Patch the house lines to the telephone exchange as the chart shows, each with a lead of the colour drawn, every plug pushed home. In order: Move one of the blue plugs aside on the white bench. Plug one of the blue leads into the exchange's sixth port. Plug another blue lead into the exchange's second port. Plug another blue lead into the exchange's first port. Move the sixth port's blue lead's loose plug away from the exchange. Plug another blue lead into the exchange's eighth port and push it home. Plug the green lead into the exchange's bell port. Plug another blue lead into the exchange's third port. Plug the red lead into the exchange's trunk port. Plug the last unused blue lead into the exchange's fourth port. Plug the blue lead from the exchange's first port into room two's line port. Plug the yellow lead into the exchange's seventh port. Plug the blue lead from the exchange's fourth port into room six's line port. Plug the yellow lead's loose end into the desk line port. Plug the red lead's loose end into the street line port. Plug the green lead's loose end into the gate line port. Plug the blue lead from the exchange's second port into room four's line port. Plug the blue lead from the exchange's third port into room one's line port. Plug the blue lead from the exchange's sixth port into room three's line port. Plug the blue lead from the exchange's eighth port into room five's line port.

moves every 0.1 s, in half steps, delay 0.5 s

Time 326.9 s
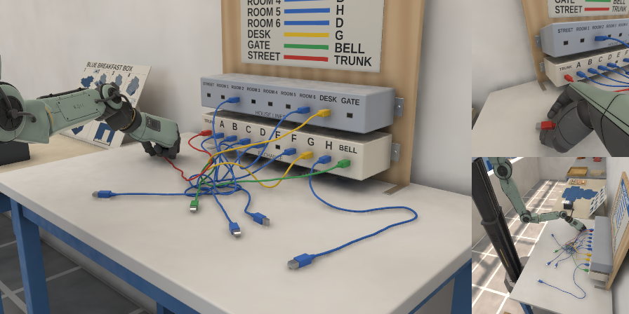C516 R448589576492576564599501511016t520532648i521580650m508553589r487549580e396538452

Ri501493498m500500496r500500497
Rt499508498i501492498m500500496r500501497
Rt499509498m500500496r500501497
R500506498
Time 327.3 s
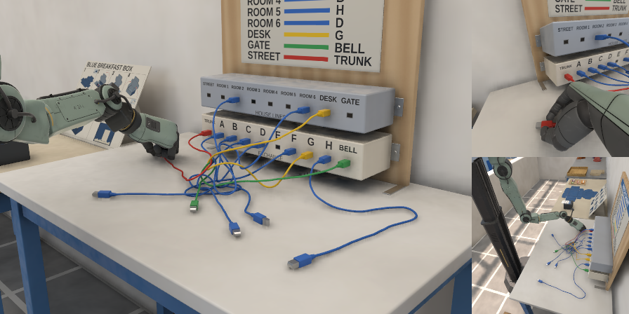C516 R448590576492576564599502511003t522540646i522571648m508553586r487549576e396538452

R500502498t499510498i502491498m500500497r500501497
R500484500
R502460500t499510497i502490497m500501498r500501497
R502444500500502500500t499507498i500493498m500501498r500501498
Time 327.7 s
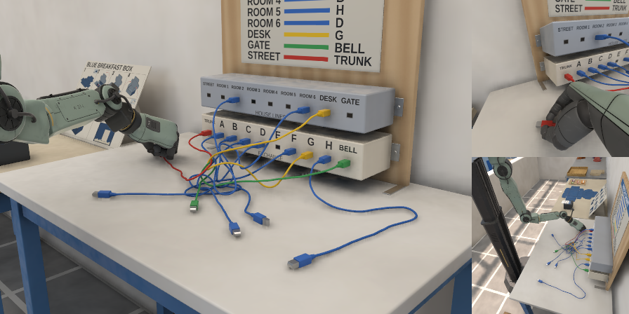C516 R448589576492576564599502511002t522541647i522571648m508553581r487549573e396538452

R502442498500504500500t499503499i499497499
R504440496500510500500
R511438495500518500500t500505499i501495499
R521428488500538500500t500507498i501494498
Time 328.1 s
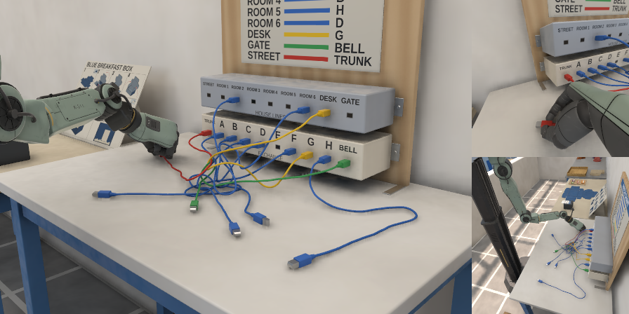C516 R448588576492577564599502511002t521541648i522571649m508553577r487550569e396538452

R532418481498556500500t500508498i501492498
R538412480498566498500t501510497i502491497
R542412480498570498500t501512496i502489496
R542410482498572500500
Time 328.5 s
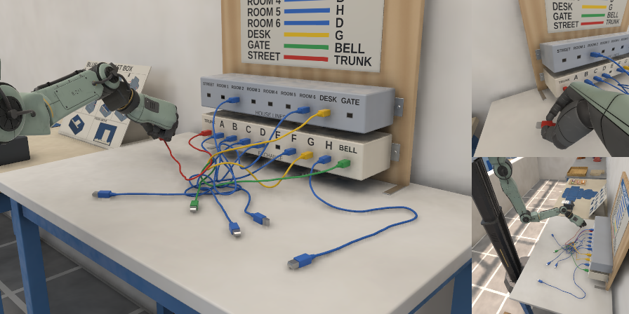C516 R449576576495577564600502506003t520540648i521571649m508554575r486551567e396538452

R544410484498572500500i501489497
R544428486498566500500t501512497
R539456490498556500500
R530500497498534500500i502487496
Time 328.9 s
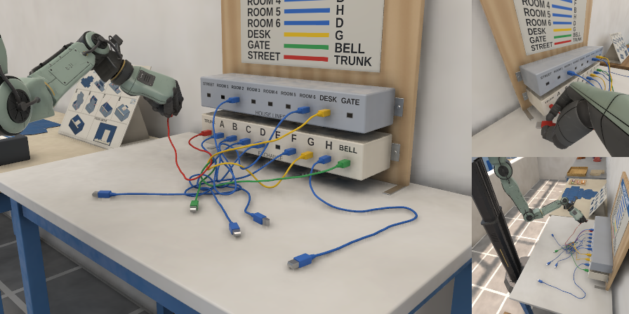C516 R456558572519577561595501469003t521541648i522571649m508554575r486551567e396536461

R524540502498514500500t501510497i502489496
R520552504t501512497i502488496
R514544503500502500500t501513496i502487495
R506526501i502487496
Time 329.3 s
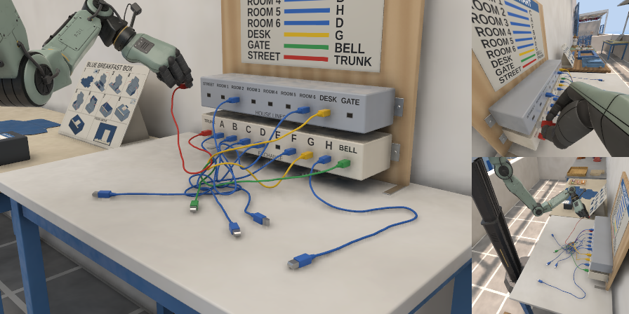C516 R468539567549577542564501423002t521541648i521571649m508554575r486551567e401524487

hold
R500500500t501511497i501490497
Rt501506498i501494498
Rt501504499i501495499
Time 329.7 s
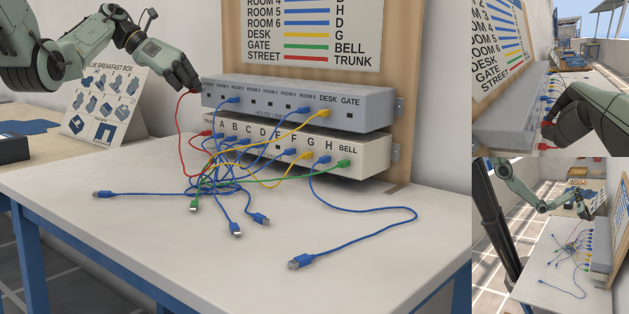C516 R473545567553577535555500416002t521541648i522570649m508554575r486551567e403522489

R500498500m500500501r500500501
R500496502t500505499
R504496504t500506498
R505498507
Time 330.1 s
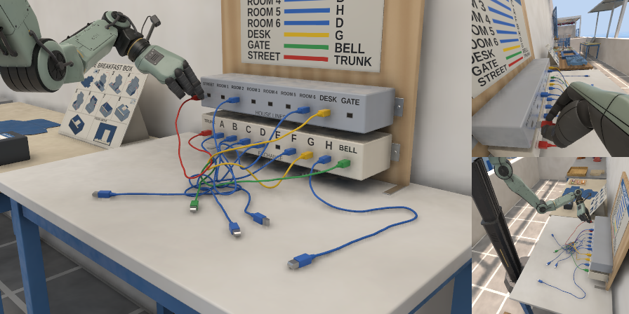C516 R474549567553577535554501416002t521541648i521571649m508554575r486551567e403522489

R507500507
R509500507
R509500507
R507500509
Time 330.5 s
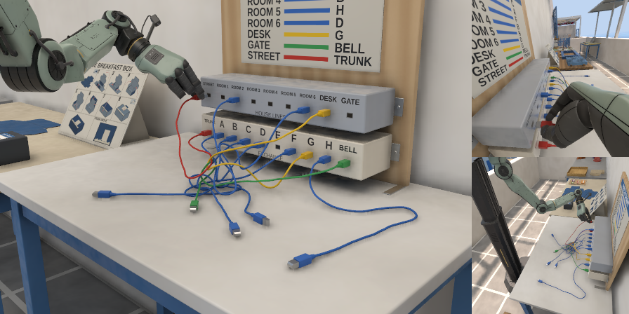C516 R474548568553577535554501416003t521540648i522571650m508554576r486551568e404522490

R505500507
Rt502506499i501493498m500500501
Rt502507499i501491497
Rt503509498i501490496m500500499
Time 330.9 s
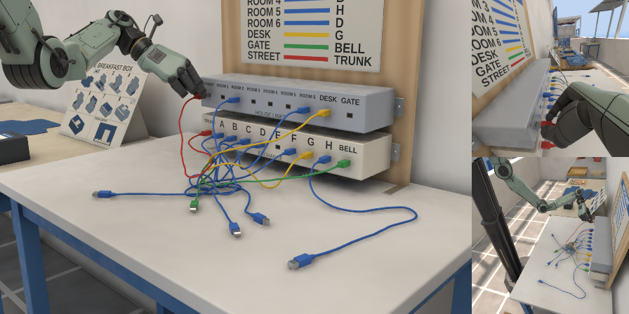C516 R475548569553577535554501416003t521541648i522571650m508554576r486551568e404521491

Rt503511497i502488496m500500499
R504500504500502500500t503513496i502487496r500500499
R505500507t503514496i502486496
R507502509500504500500
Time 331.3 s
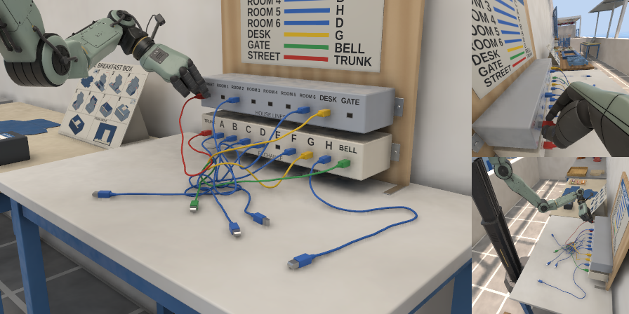C516 R476548570553577535554501416002t520541648i522571650m508554576r486551568e405520492

R509502511t504513496i502486495
R509502511500502500500
R511502511500502500500
hold
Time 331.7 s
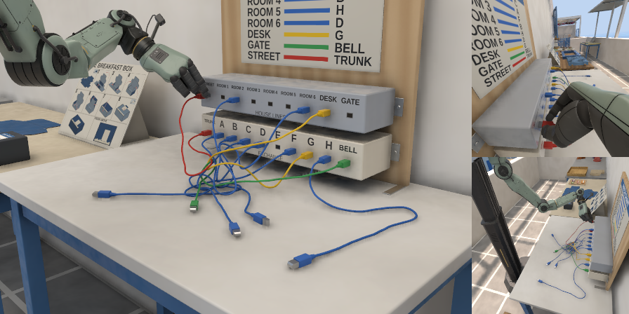C516 R476548570554577535554501416001t520542648i521570650m508554576r486551568e405520493

R509504511
R509504507
R508502503500496500500
R508500501
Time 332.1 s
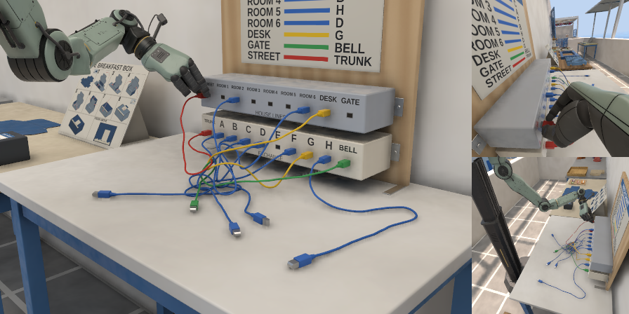C516 R477548571554577533552500414001t520542648i521571650m508554576r486551567e406518495

Rt506512497
hold
hold
R498504498t507516495i503481493m500500501r500500501
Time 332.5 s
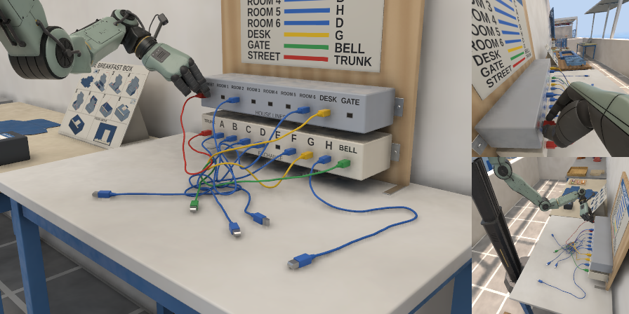C516 R477548572554577533551500414000t519543647i521571650m508554576r486551567e406517496

R489504491500502500500t508528489i506470487
R491504491500504500500t508535484i508464482
R494500495t506537483
R498498500t506538482
R502500504i507465482m500500499r500500499
